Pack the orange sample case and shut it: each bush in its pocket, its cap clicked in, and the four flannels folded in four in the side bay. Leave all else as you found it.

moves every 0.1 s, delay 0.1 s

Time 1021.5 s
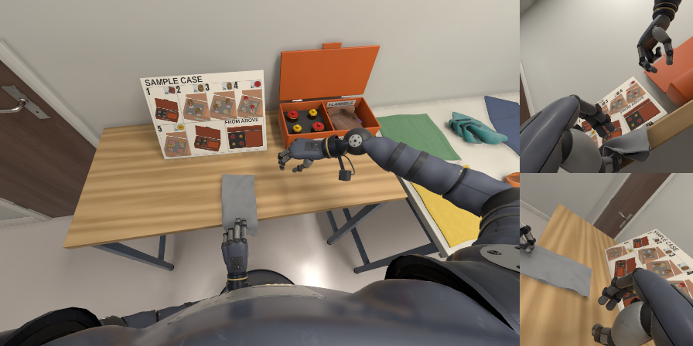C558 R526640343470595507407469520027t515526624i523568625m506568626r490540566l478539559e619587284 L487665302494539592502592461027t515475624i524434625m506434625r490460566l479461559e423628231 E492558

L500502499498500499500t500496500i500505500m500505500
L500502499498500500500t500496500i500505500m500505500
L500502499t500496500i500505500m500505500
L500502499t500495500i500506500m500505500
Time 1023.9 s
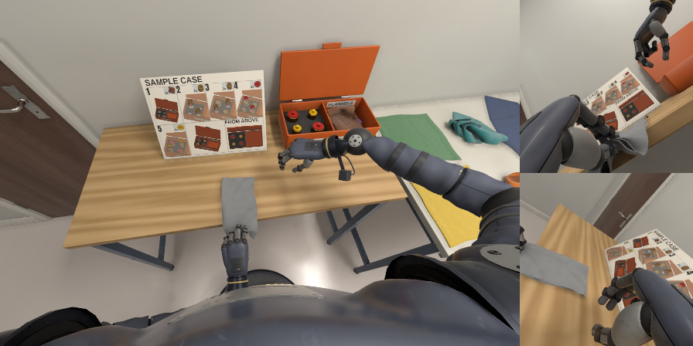C558 R526640343470595507407469520027t515526624i523568625m506568626r490540566l478539559e619587284 L487662298492553584505585447000t515463625i525450626m506450627r490459557l478459552e419627227 E492558

L501482490488499499500
L501482490489499499500r500499499
L502483490489499499500m497523485r499499499
L502483490489499499500
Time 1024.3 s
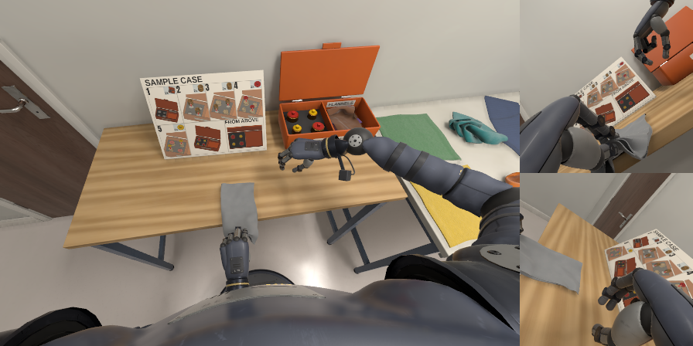C558 R526640343470595507407469520027t515526624i523568625m506568626r490540566l478539559e619587284 L488655293492567574507574433000t515463625i525451625m506450626r490458556l478458551e416625222 E492558

L502483490489499498500r500499499
L501484491491499499500t506454474
L501487492492500499500
L501492495495500499500
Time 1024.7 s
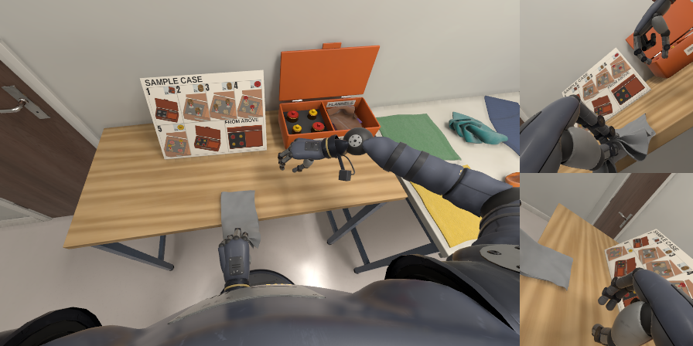C558 R526640343470595507407469520027t515526624i523568625m506568626r490540566l478539559e619587284 L488649289492578563509563423000t515463625i525451625m506450626r490457556l478458551e416625218 E492558

hold
L500500500
hold
hold
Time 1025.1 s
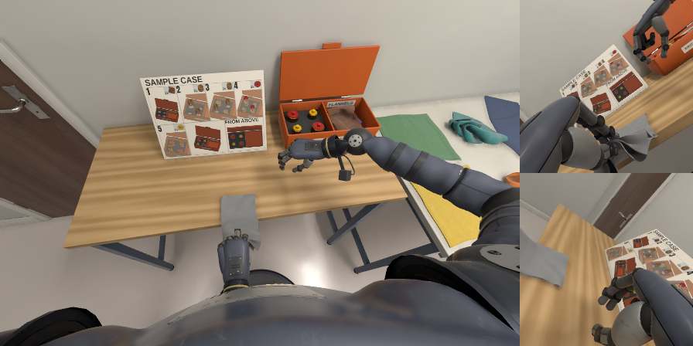C558 R526640343470595507407469520027t515526624i523568625m506568626r490540566l478539559e619587284 L489648288493580560510560421000t515463625i525451625m506450626r490457556l478458551e416625218 E492558

L499497504496500500500
L498494511491500499500
L498492516488500499500e503503512
L498491519486500498500e505504516
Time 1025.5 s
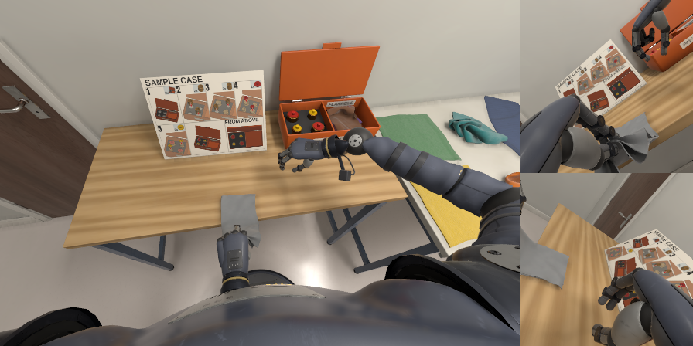C558 R526640343470595507407469520027t515526624i523568625m506568626r490540566l478539559e619587284 L488646291494586551510552415000t515463625i525451625m506450626r490457556l478458551e416625221 E492558

L497492520484500498500
L496493519483500498500
L497494518483500498500
L497495519483500498500
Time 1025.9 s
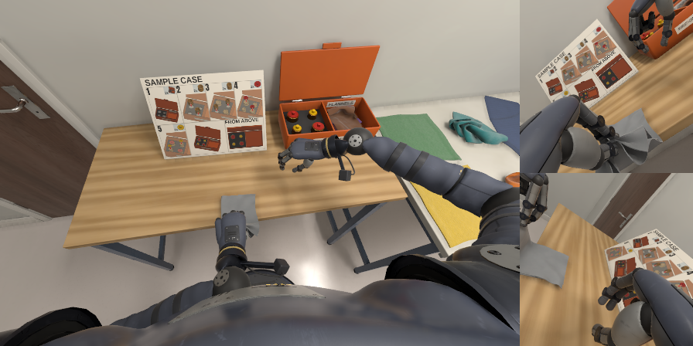C558 R526640343470595507407469520027t515526624i523568625m506568626r490540566l478539559e619587284 L487644299497596529512529405000t515464625i525451625m506450626r490457556l478458551e421627228 E492558

L497497519483500498500m497523485
L497498518483500498500
L498500517483501498500e514501527
L498501516483501498500e513500528
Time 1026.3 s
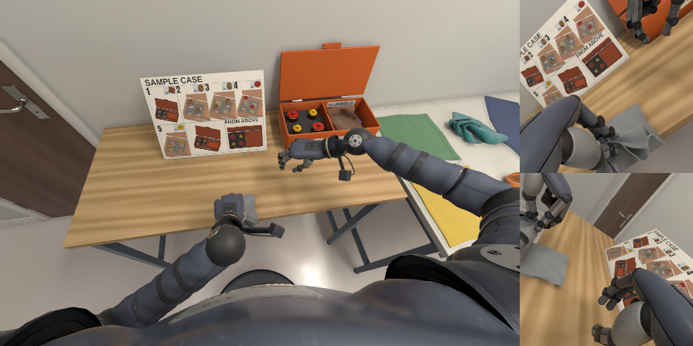C558 R526640343470595507407469520027t515526624i523568625m506568626r490540566l478539559e619587284 L486643305500600504512504401000t515464625i524451625m506451626r490457556l478458551e427629238 E492558

L497502516483500499500
L497503516483500499500
L498504516483501498500e510496528
L498504515483501498500e502492532
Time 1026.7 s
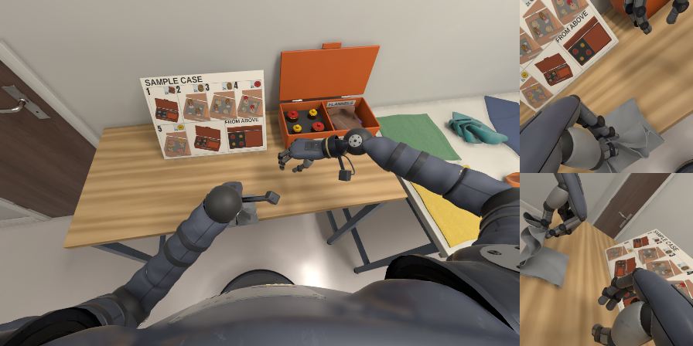C558 R526640343470595507407469520027t515526624i523568625m506568626r490540566l478539559e619587284 L485644311502598479511479403000t515464625i524452625m506451626r490457556l478458551e432628249 E492558

L497505515483501498500e498490533
L497507515483500498500t506453473e498489532
L498509514483500498500e498488530
L498510514484501498500e497487528
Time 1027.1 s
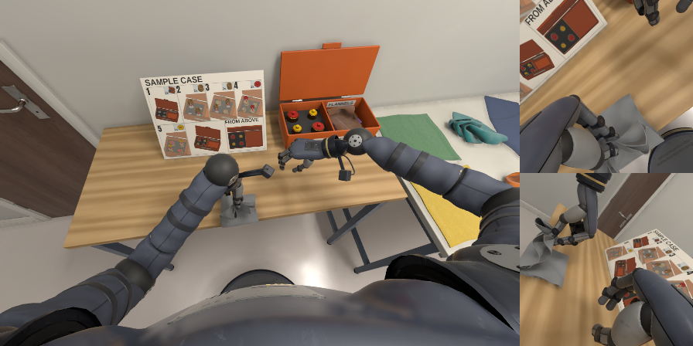C558 R526640343470595507407469520027t515526624i523568625m506568626r490540566l478539559e619587284 L484647316504589455509455411000t515464625i524452625m506451626r490457556l478458551e432623263 E492558

L498512514484501498500e498486527
L497513514483501499500e499485527
L498514513484501499500e500485526
L498516511486500498500e500485523
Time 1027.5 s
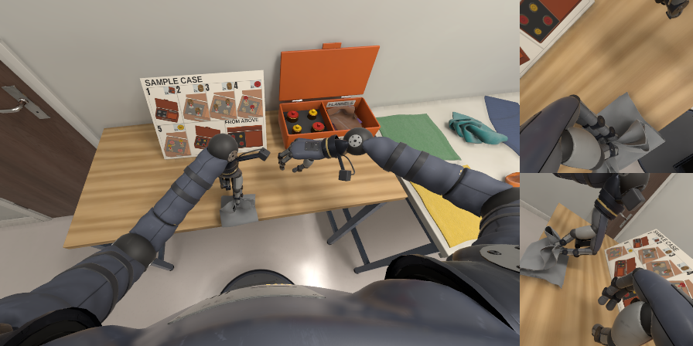C558 R526640343470595507407469520027t515526624i523568625m506568626r490540566l478539559e619587284 L483652321505576435507435425000t515464625i524452625m506451626r490457556l478458551e431617275 E492558

L498516509488500498500e500487519
L499515507489500499500e501487517
L499511505493500499500e501491512
hold
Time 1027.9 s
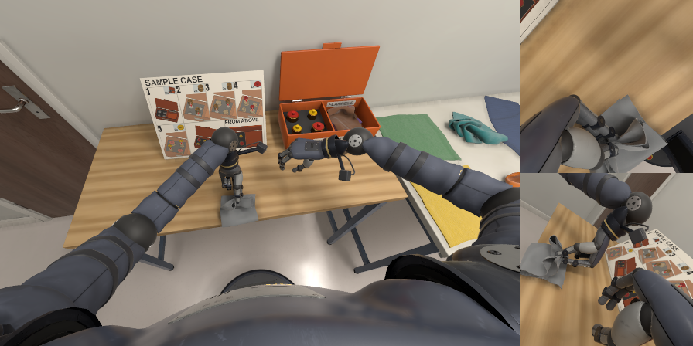C558 R526640343470595507407469520027t515526624i523568625m506568626r490540566l478539559e619587284 L483658324506564423505423436000t515464625i524452625m506451626r490457556l478458551e432612282 E492558

hold
hold
L500500501496500500500e501494508
L500501503490500499500e503487516
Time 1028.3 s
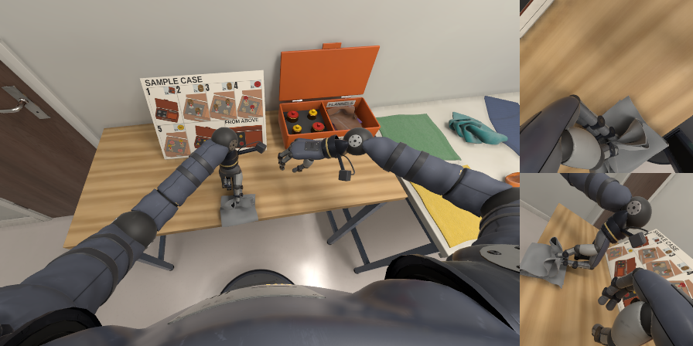C558 R526640343470595507407469520027t515526624i523568625m506568626r490540566l478539559e619587284 L483658324506562422505422438000t515464625i524452625m506451626r490457556l478458551e432611283 E492558

L500502505487500499500e507483520
L499502505487500499500e509483519
L499503504487500499500e512483519
L500504502487500499500e514484518
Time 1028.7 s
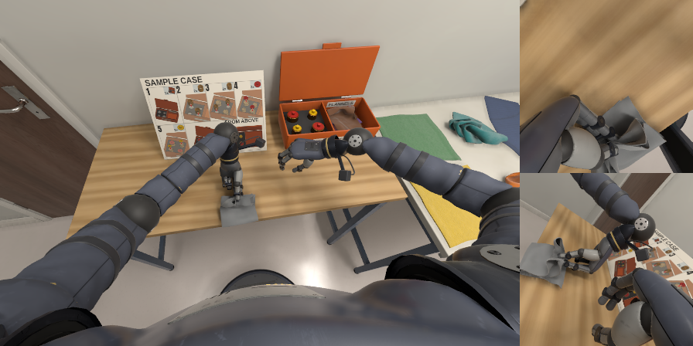C558 R526640343470595507407469520027t515526624i523568625m506568626r490540566l478539559e619587284 L483659326507546411504411454000t515464625i524452625m506451626r490457556l478458551e436604291 E492558

L500504501487499499500e517484516
L499504501488499499500e519484514
L499503500493500499500
L500501500
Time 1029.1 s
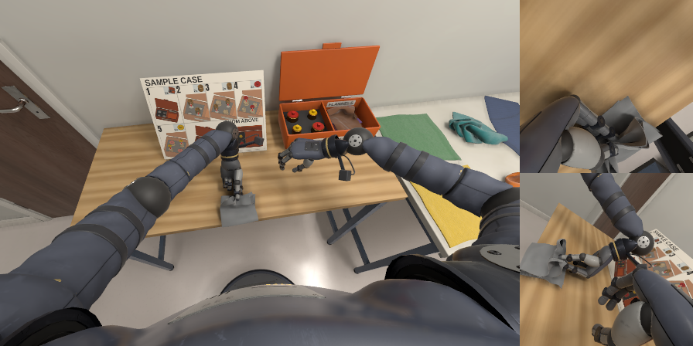C558 R526640343470595507407469520027t515526624i523568625m506568626r490540566l478539559e619587284 L482660326508531405503405469000t515463625i524452625m506451626r490457556l478458551e442598297 E492558

hold
hold
hold
L500499499t505457476i493519490m497520486r500500501
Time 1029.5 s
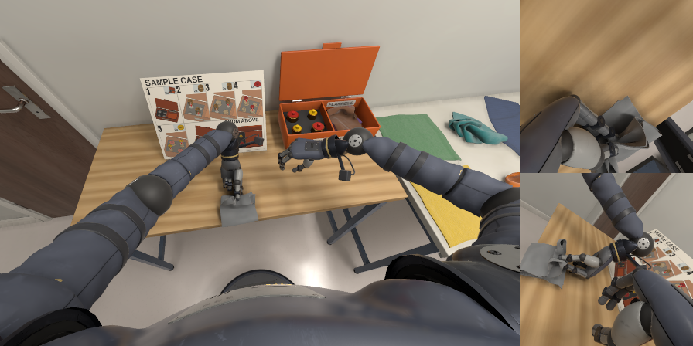C558 R526640343470595507407469520027t515526624i523568625m506568626r490540566l478539559e619587284 L483660326508531405502405469000t515463625i524452625m506451626r490457556l478458551e443598297 E492558

Lt503475489i497505497m499506494r500500503l500501501
L500498498t500501498i501488500m500487499r500502508l501502505
L500498498t500513500i501484501m500481500r500502506l501502508
L500498498t500516500i500480500m500481500
